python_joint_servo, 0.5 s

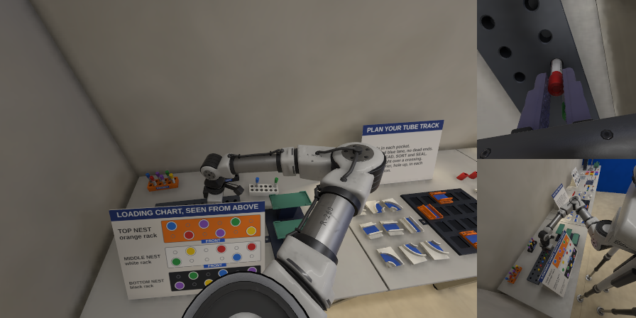R joints 43 102 -104 126 92 -71 -13, 607 121 878, 0 1 -100, -100 -8 0, 15. Torso joints 667. Base. Camera 253 8 1465, 74 7 -67, 9 -100 0
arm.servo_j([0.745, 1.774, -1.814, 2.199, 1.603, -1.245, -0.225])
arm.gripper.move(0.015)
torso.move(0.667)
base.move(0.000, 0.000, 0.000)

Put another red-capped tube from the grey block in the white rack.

arm.servo_j([0.772, 1.833, -1.730, 2.206, 1.701, -1.279, -0.255])
arm.gripper.move(0.011)
